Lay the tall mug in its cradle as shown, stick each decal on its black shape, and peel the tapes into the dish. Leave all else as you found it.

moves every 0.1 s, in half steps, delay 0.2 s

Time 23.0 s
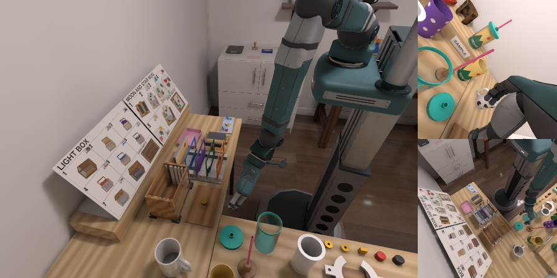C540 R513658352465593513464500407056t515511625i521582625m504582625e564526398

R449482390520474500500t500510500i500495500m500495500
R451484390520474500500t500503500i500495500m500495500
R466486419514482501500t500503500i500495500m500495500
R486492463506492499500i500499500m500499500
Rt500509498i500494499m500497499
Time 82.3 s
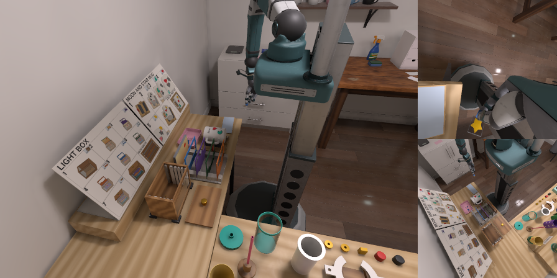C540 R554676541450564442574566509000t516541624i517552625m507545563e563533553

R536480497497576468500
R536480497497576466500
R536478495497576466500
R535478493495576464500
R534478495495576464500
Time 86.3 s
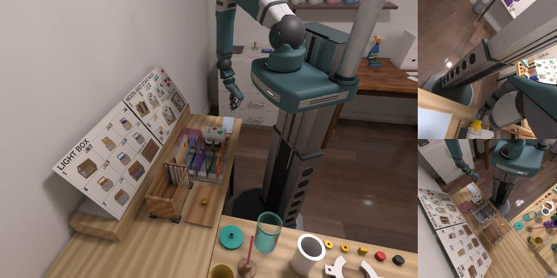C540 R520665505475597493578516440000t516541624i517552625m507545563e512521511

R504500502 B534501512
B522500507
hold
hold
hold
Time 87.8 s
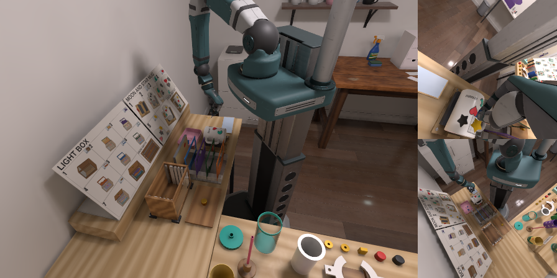C540 R500666497475596491581516444000t516541624i517552625m507545563e495524504

R505550506496496502500
R504540502498498502500
R504528498500498502500
R502514498
hold
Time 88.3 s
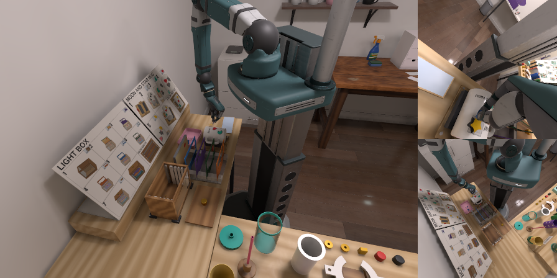C540 R501678498473595487582516446000t516541624i517552625m507545563e495535509

hold
R498502498498498500500
R498504496498496500500
hold
R500502498
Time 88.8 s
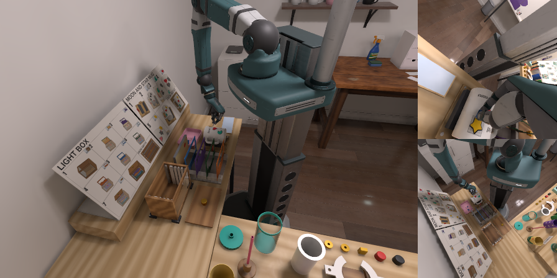C540 R501680497473595486583516447000t516541624i517552625m507545563e495536509

R502504498
R500504498
R500504498
R500504498
hold
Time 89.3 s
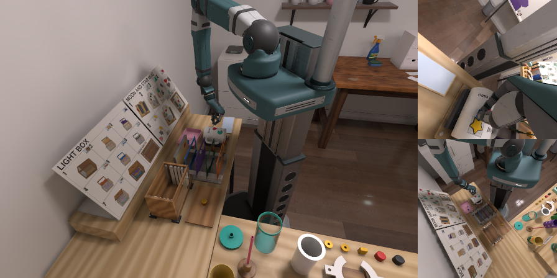C540 R501680497473595486583516447000t516541624i517552625m507545563e494537509

hold
R498498500
R498494502
R501490506
R501486508
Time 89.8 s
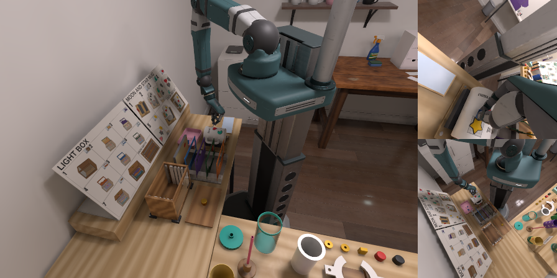C540 R501680497473595486583516447000t516541624i517552625m507545563e494537509

R501480510500500502500
R501474510
R505478508498502500500
R505484508
R503490506
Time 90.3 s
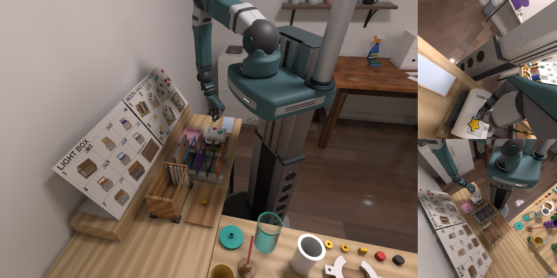C540 R502675499472595486583516447000t516541624i517552625m507545563e497532509

R500494502
R500496500
R498496500
hold
hold
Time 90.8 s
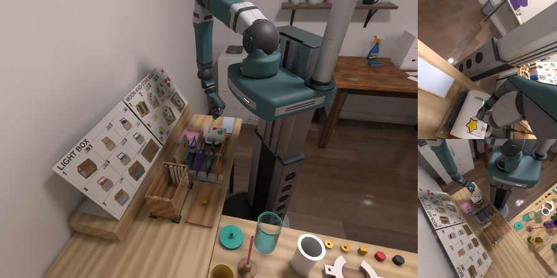C540 R502673500472595485583516446000t516541624i517552625m507545563e498530509

hold
R486500503504472520500
R473502507510446539500
R469502507512436541500
R469500507514432539500
R467500509515432535500
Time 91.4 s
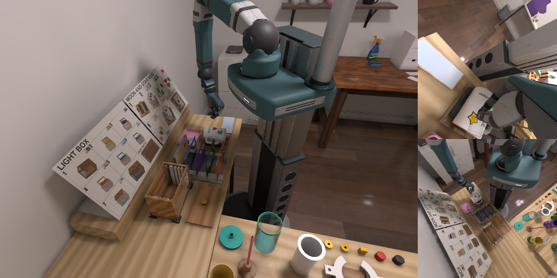C540 R497673501460589480589534470000t516541624i517552625m507545563e497527507

R465502509517430533500
R465502509521428528500
R467500509522430524500
R465498509524430522500
R465498509526428518500
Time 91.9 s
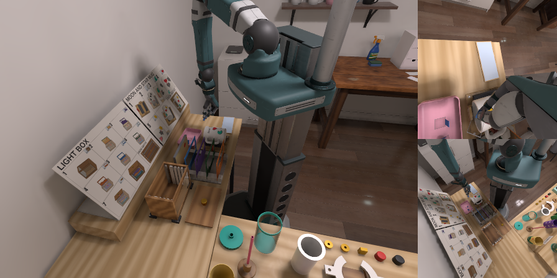C540 R487673503453580463572559535000t516541624i517552625m507545563e495525505

R465500507528428515500
R462500506529430513500
R460502504531430509500
R460504502533430507500
R458512502535430505500
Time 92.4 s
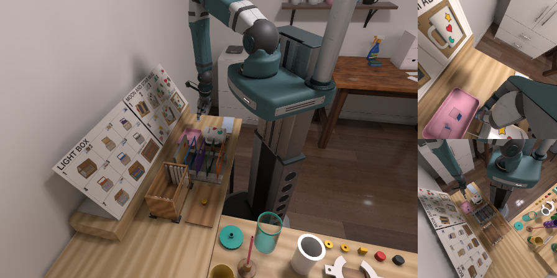C540 R477673505472586457515549586000t516541624i517552625m507545563e491527502

R456524502537432505500
R450548501536432503500
R450564501536438501500
R468546499524462502500
hold
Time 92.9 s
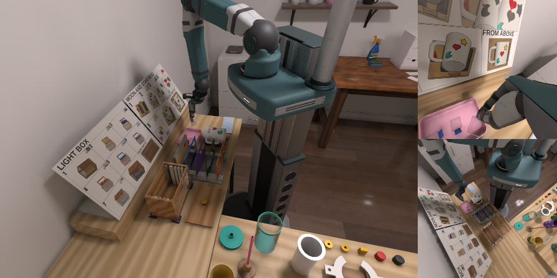C540 R467681507492596474459521589000t516541624i517552625m507544563e482540499

R500502498
hold
hold
hold
R498538502
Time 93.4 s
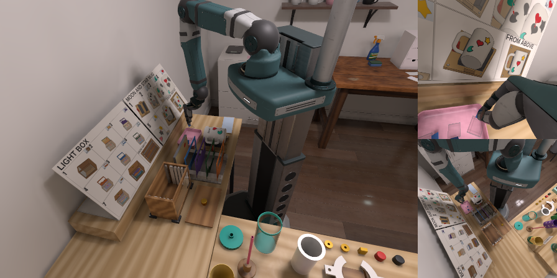C540 R464685507493598480450514585000t516541624i517552625m507544563e481542499

R498572504
R498566502
R500544500
R502522500
R502506500
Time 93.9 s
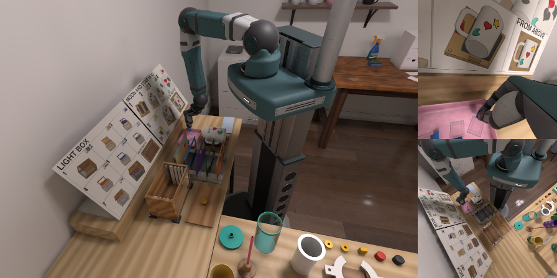C540 R464697507494598480450515585000t516541624i517552625m507544563e480555500

hold
hold
Rt501505498i500494498
Rt500499500i500499500
Rt500498500i500502500
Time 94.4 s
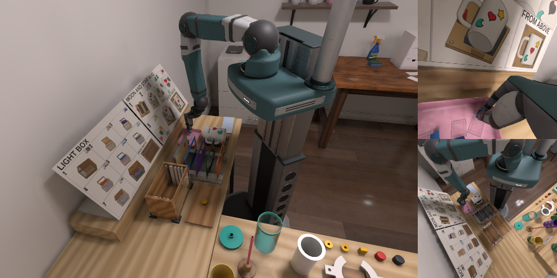C540 R464699507493598480450514585000t516541624i517552625m507544563e480556500

Rt500496500i500504500
Rt500492500i499510499m500499503
Rt500491500i499510499m500499505
Rt500494500i499507500
Rm500500507
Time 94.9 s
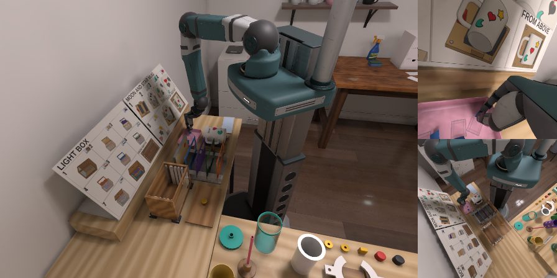C540 R464699507493598480450514585003t516533624i516560625m507544566e480556500

R500482500t499500501i499500501
R500448500m499500505
R506422495t499496500i499504500
R511412489m500500502
R517408484t500493500i500507500m500500501
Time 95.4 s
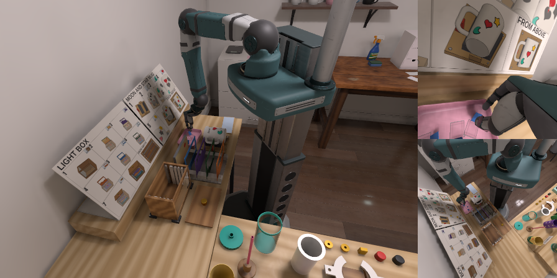C540 R464692507493598480450514585007t515531625i515563626m506543573e481546499

R522408480
R518430482i500503500
R509468491
R502494498498500498500
hold
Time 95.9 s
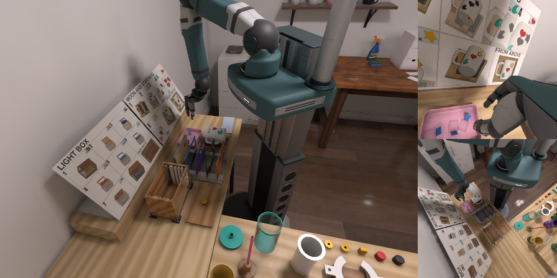C540 R469670503493598480450514586017t515524625i515570625m506543574e484527497

hold
hold
hold
hold
hold
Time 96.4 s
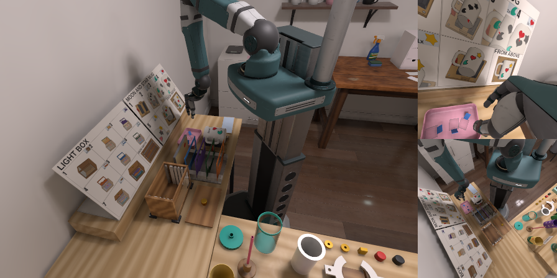C540 R469670503494598480450515585018t515524625i515570625m506543574e484527497

hold
hold
hold
hold
hold
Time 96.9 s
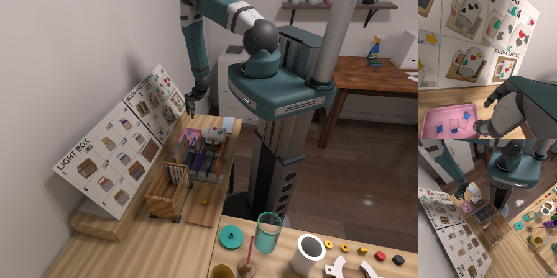C540 R469670503494598480450515585018t515524625i515570625m506543574e484527497

hold
hold
hold
hold
hold
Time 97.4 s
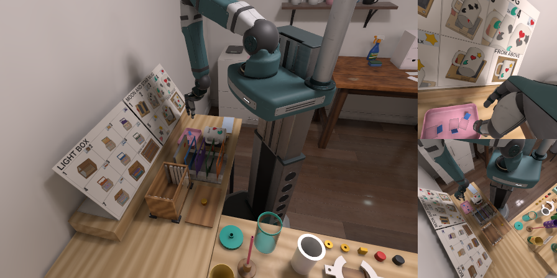C540 R469670503494598479450515585018t515524625i515570625m506543574e484527497

done
